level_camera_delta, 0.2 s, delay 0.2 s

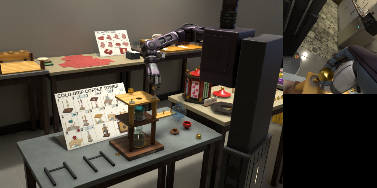R 83 435 1364, 0 100 0, 25 0 -97, 22, tips 12 20 104, 20 56 106, 5 55 105, -9 36 47, -18 35 43. Base. Camera 777, 1 33 94, 100 -3 0

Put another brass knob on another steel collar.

R500507500500500500485t501511497i499493498m500498499r500499501l500500500 B500500500
